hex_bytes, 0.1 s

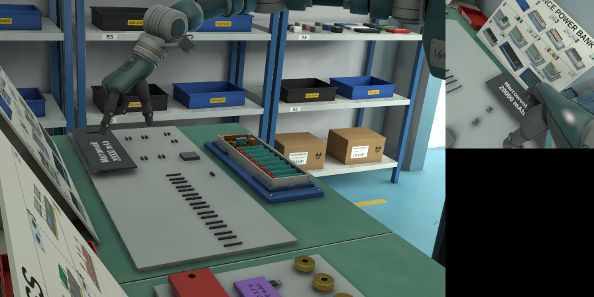R -171 352 1047, 2 100 -1, -75 1 -66, 67, tips 15 -9 124, 15 102 125, 6 43 74, -10 40 66, -22 39 60. Base. Camera 419, 3 35 94, 100 -7 0

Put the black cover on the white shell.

7D989F8338027F38E64E9800800800800800800800800800800800800800800800800800800
